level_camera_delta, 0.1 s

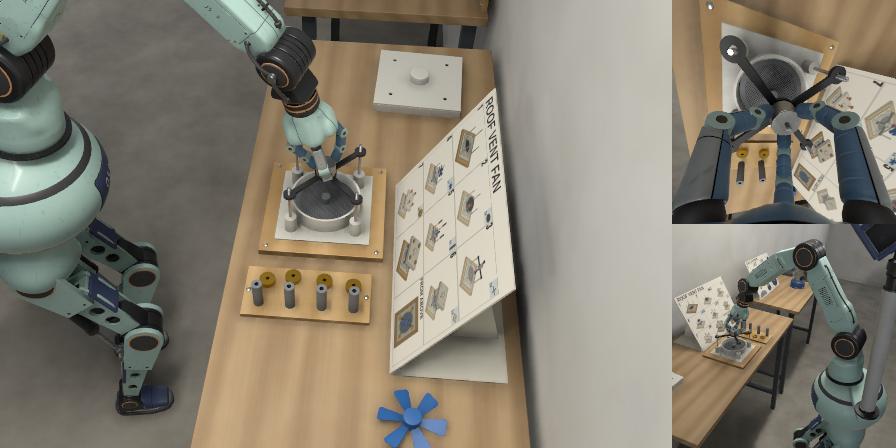R -8 939 929, 24 97 6, 91 -20 -35, 29, tips 0 -22 146, 21 12 146, -20 11 146. Base. Camera 1071, 1 77 64, 100 -1 0

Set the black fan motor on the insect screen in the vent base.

R499525500500500500485t500520490i473486484m527487484
